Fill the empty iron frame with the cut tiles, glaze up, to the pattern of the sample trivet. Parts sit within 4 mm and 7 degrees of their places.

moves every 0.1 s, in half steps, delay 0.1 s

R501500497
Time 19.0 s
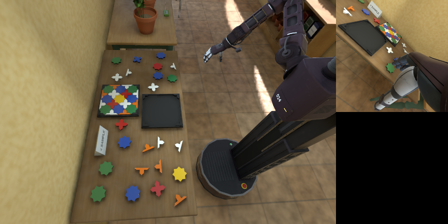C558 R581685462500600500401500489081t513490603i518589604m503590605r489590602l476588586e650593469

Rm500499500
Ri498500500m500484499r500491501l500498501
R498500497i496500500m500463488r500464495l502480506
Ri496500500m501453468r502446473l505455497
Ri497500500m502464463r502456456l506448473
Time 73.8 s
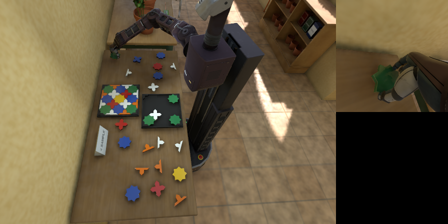C558 R416729516500600500425500566038t513505605i512573605m505538553r492535548l482534543e495652509

Ri503473496l500501500 B493534491
Rt501525497i502476497 B492543488
Rt501522498i503478498r500501499 B490550486
Rt501519498i502481498 B489556485
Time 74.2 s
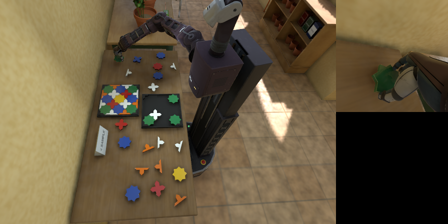C558 R428728506500600500427500569037t513505605i512573605m505538553r491536547l482535543e507651495

Rt500517499i501483499 B488560484
Rt500516499i500484499 B488563483
Rt500515499i501485499 B488566482
Rt501517499i502483499 B488566482
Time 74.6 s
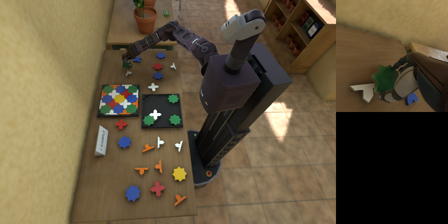C558 R446728489500600500431500572038t513505605i512573605m505538553r491536547l482535543e524652473

Rt501519498i502481498 B488563482
B488561483
B489556485
Rt501518499i501483499 B490549487
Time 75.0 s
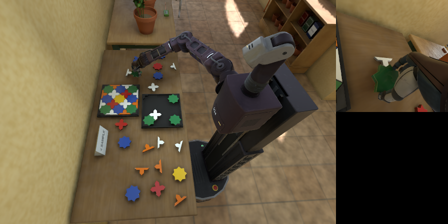C558 R463728470500600500435500576038t513505605i513573605m505538553r491536547l482535543e540652451

Rt501516499i501486499 B492542488
Rt500513500i500488500 B494533491
Rt500512500i500489500 B495524494
B497514496
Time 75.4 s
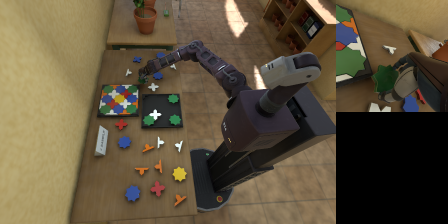C558 R473728458500600500437500578038t513505605i513573605m505538553r491536547l482535543e547652440

Rt501518499i502482499
Rt502526496i503474496
Rt502529495i503471495
Rt501528496i502472496
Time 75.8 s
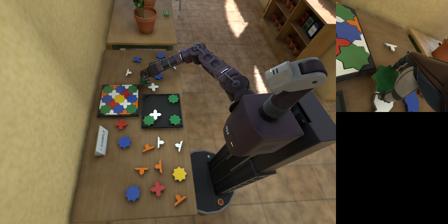C558 R474729456500600500438500578037t513505605i513573606m505538553r491536547l482535543e549652437

Rt501525497i502475497
Rt501520498i501480498
Rt501516499i501484499
Rt501515499i501485499
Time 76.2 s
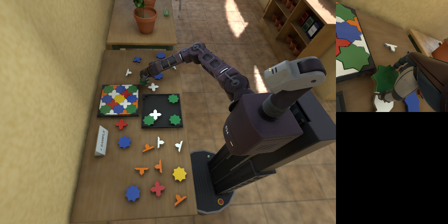C558 R474728456500600500438500578038t513505605i513573606m505538553r491536547l482535543e549652437

Rt501514499i501486499
Rt500515499
R502498496500498500500t501517499i501483499
R503498491500490500500t500516499i501484499
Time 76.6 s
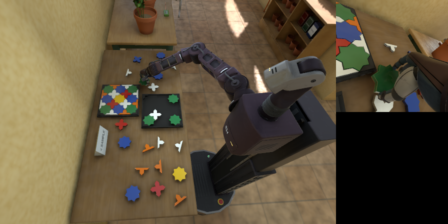C558 R474728456500600500438500578038t513505605i513573605m505538553r491536547l482535543e549652437

R507500481500480500500t501515499i501485499
R510502467500464500500t501514499i501486499
R514504455500448500500
R518506447500438500500t500512500i500487500
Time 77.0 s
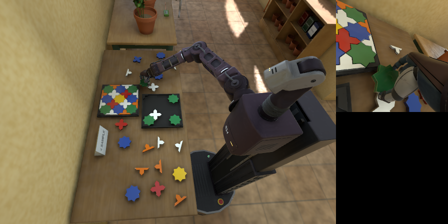C558 R475729452500600500426500567038t513505605i513573605m505538553r491536547l482535543e552650438

R518506443500434500500t500511500i500489500
R518506443500434500500t500510500i501490500
R517506446500434500500t500514499i501487499
R515504447500438500500t501521498i502480498
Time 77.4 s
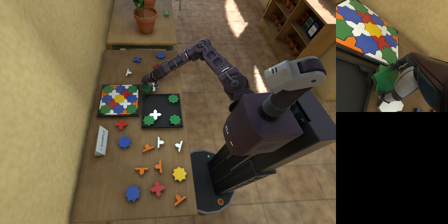C558 R479731441500600500403500525038t513505605i512573605m505538553r491536547l482535543e557648440

R515502450500442500500t501523498i502478498
R514502452498444501500t500519498i501481498
R513502454498446501500t501516499i501485499
R511504459500458500500t500514499i500487499
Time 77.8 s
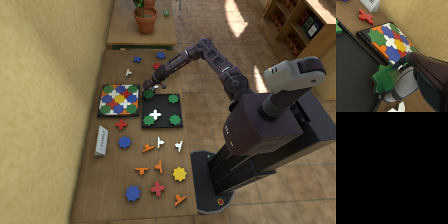C558 R483732429499600500403500475038t513505605i513573605m505538553r491536547l482535543e557648441

R507506471499472498500t501512500i501488500
R503504483499484498500i501489500
R502500492t500511500
Rt500514499i501486499
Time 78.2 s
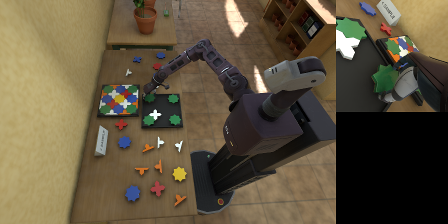C558 R484733425500600500409500458038t513505605i513574605m505538553r491536547l482535543e557649440

Rt501519498i501480498
R501498497t501521498i501479498
R501506497t501519499i501482499
R501518497t501515499i501485499
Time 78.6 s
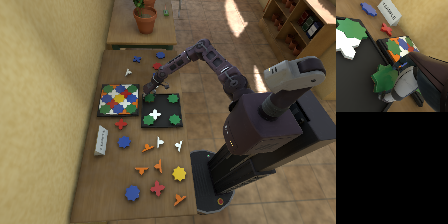C558 R484733425500600500409500458038t513505605i512573605m505538553r491536547l482535543e556649440

R499518498t501513500i501487500
R496510501
R496506501
R497504502t500514499i501486499
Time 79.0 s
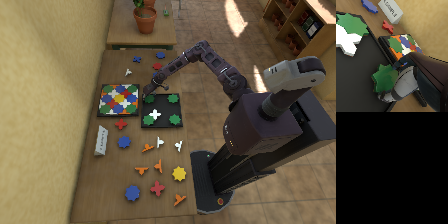C558 R483737425500600500409500458038t513505605i513573605m505538553r491536547l482535543e555651439

Rt500506500i500494500
Rt500499500i500501500
Rt500497500i500503500
Rt500496500i500504500
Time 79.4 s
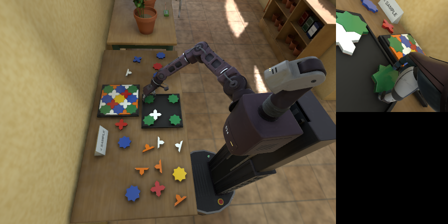C558 R483738425500600500409500458039t513504605i513574605m505538553r491536547l482535543e555652439

R501498497500498500500i500503500
Ri500503500m500500501r500499501l500499501
Rt500499500m500499502
hold
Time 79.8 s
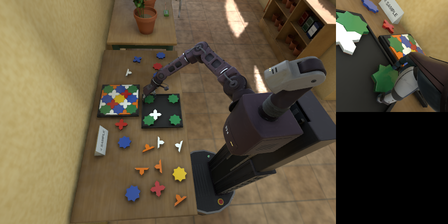C558 R483737426500600500410500457045t513500605i513578606m505538554r491535548l481535544e555652439

Ri500502500r500500501l500500501
Ri500503500
hold
Ri500503499
hold
R501490497i500504499
R501478497t500501500i500501500m500500505r500499505l501498504
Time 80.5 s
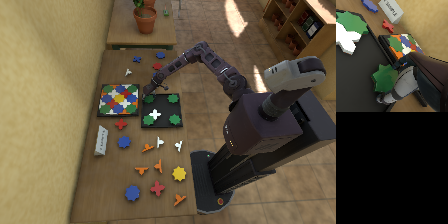C558 R483737426500600500410500457045t513500605i513578605m505537555r491535549l481535544e555651439

R496476491500506500500t500510500i500493500m500500507r500498507l501498506
R488480482500512500500t500504501i500494501l501499505
R478488469502520499500t500499500i500499500
R470496462502526499500t500501500i500496500
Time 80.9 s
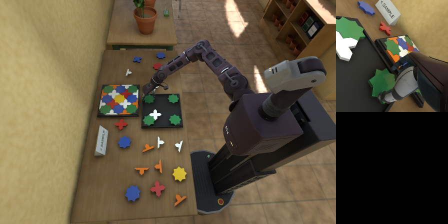C558 R481733423500600500407500463038t513505605i513575606m505537561r491534555l482533550e554649439

R465498458500530500500t500504499i500498499m500500501
R461498451500534500500t500506499i500497499
R451500439500544500500t500502500i500496500
R440498430501554502500t500502500i500495500e440534463
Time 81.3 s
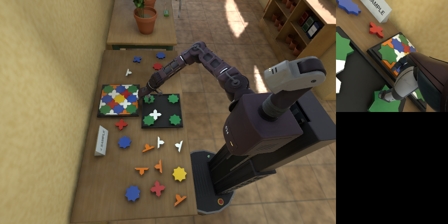C558 R475733415501600500402501482034t513508605i513572605m505537562r491533556l482533550e550651437

R431498421501560502500t500514499i501483499m500500498r500501498l500500498
R428496418501560502500t499500500i500499500m500499500r500501500l500499500
R429500420501560502500t500499500m500499500l500500501
R430500419501562502500t500494500m500500501r500500501l500500501
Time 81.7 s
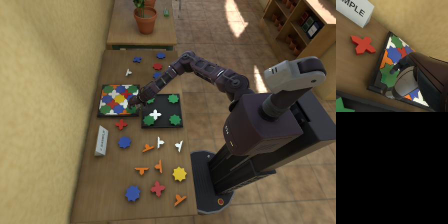C558 R460733399501600500403501524021t513516604i513561605m505537562r491534555l482533549e535660426

R435506423501558502500
R445514431502550499500t500499500
R463516450502536499500i500501500
R478514469500522500500
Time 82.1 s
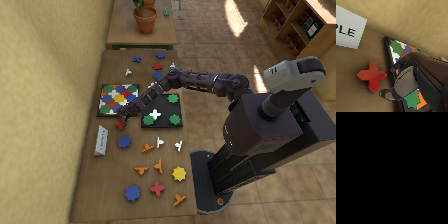C558 R445735381501600500423501564030t513510604i513568605m505537562r491534556l482533550e517669399

R492508488
R501502497501502502500
hold
hold
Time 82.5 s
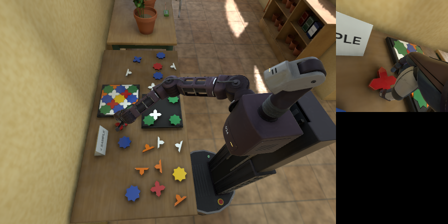C558 R443736379500600500428500569030t513510605i513569605m505537563r491534556l482533550e516670396

R502510496
R502520496t500505500i500495500
R502518499
R502512499t500505500i500495500
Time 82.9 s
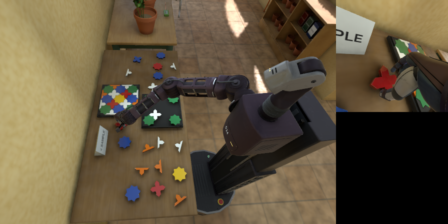C558 R443739378500600500428500569027t513512605i513567605m505537563r491534556l482533550e516672394

R502506499t500504500i500495500
Rt500504500
Rt500506499i500494499m500500499r500500499
Rt501512498i501489498m500500497r500500497l501500498
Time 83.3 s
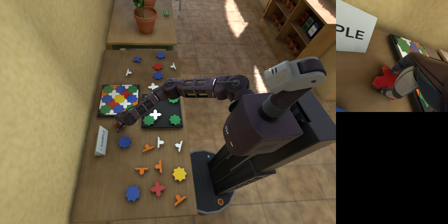C558 R443741379500600500428500569021t513516605i512562605m505537562r491534555l482533550e516672394

R502496499
R502486499t501513498i502488498m500500497
R503474498m500500497r500500498l501500498
R511468502500492500500t500511498r500500498e504478531
R520464513500482500500t501510498i501490498m500500497r500500498l500500498
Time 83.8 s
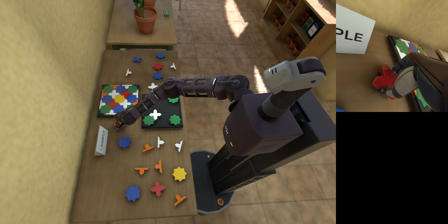C558 R443737378500600500427500568019t513517605i513561605m505537558r492534552l483533547e516670397

R539468527500466500500t500509498r500500498l500500498
R560476540500450500500t501509498m500500497r500500498
R571488547499440498500t501510498r500500498l500500498
R578494550499434498500t501511498i500489498m500500498r500501498
